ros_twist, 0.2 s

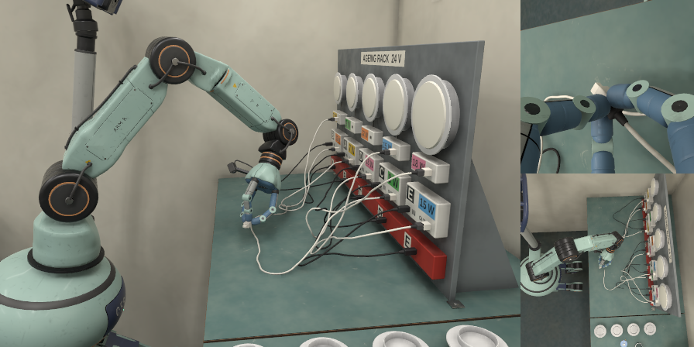R 374 32 858, -39 -54 -75, 44 60 -67, 4, tips 0 -6 140, 12 2 144, -12 2 143. Base. Camera 349 -893 1252, 6 96 -29, 100 -7 -4

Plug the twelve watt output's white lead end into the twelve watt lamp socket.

twist: {linear: {x: -0.001, y: 0.000, z: 0.010}, angular: {x: 0.00, y: 0.00, z: 0.00}}
gripper: {position: 0.000}
thumb: {thumb_x: 0.000, thumb_y: 0.000, thumb_z: 0.000}
index: {index_x: 0.000, index_y: 0.000, index_z: 0.000}
middle: {middle_x: 0.000, middle_y: 0.000, middle_z: 0.000}
cmd_vel: {linear: {x: 0.000, y: 0.000}, angular: {z: 0.00}}
